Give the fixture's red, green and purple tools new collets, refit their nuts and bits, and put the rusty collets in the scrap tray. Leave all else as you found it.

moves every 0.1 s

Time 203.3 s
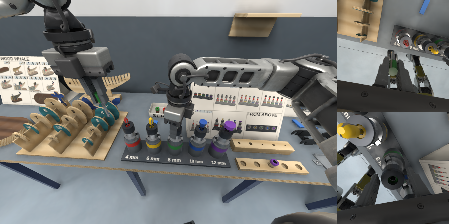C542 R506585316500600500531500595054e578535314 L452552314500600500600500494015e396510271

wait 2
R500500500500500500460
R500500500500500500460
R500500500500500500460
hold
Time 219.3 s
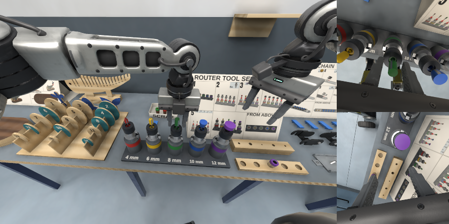C542 R565563312500600500451500587062e620532273 L506578316500600500600500493036e438517292

hold
L500493500
L500480500
L500471500
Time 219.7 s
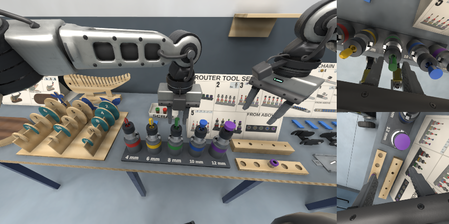C542 R565563312500600500451500587062e620532273 L506572316500600500600500493036e438515292

L500471500
L500479500
L500490500
hold
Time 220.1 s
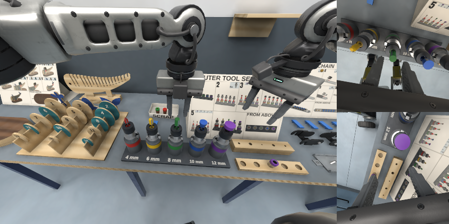C542 R565563312500600500451500587062e620532273 L506565316500600500600500493036e438511291

hold
B499500499
B499500492
B500500478
B500500463
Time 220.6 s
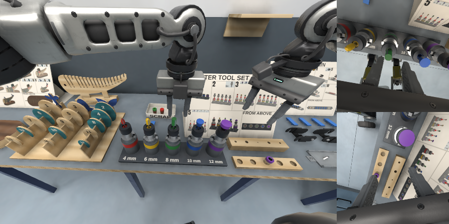C541 R565562312500600500451500587062e620532275 L506565316500600500600500493036e437512290

R501500500 B500500449
R501500499 L501500500 B500500438
R501500499 B500500431
R501500500500501500500 L501500500 B500500428
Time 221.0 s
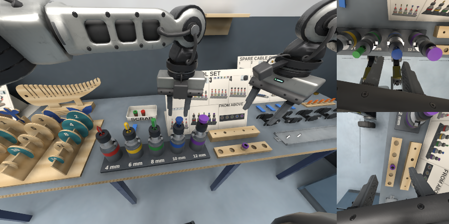C542 R565563312500600500451500587062e619532276 L506565316500600500600500493036e437512289

B500500428
B500500431
B500500439
B500500450
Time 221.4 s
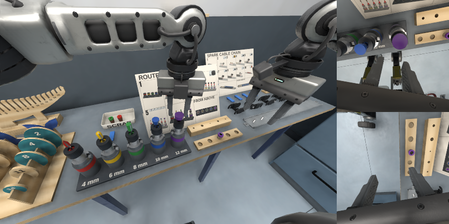C542 R565562312500600500451500587062e619532275 L506565316500600500600500493036e437512289

R499500500 L499500500 B500500463
B500500478
hold
R499500501500499500500 L498500500
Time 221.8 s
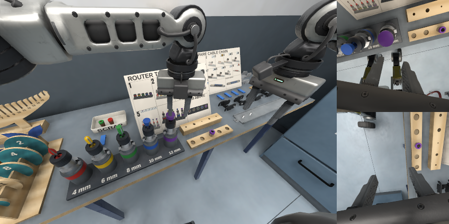C542 R565562312500600500451500587062e621532273 L506565316500600500600500493036e438512291

hold
L500500500
R500500500
hold
hold
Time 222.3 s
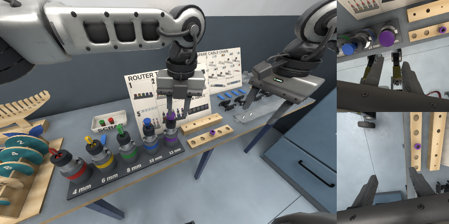C542 R565562312500600500451500587062e620532273 L506565316500600500600500493036e438512291

R497500510500504500500 L495497510500496500522
R494500521500508500500 L490495519500492500500
R491500532500511500500 L488495523500491500500
R489500539500514500500 L490496520500492500500
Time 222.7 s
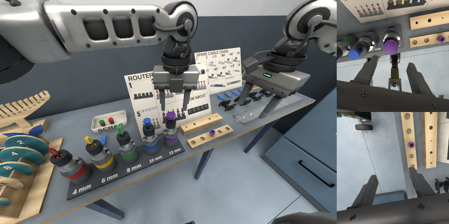C542 R563562320500600500460500591062e617530279 L502563322500600500600500502058e438512291

R488501543500516500500 L494497512
R488501544500516500500
R488500543500515500500
R489500540501515500500
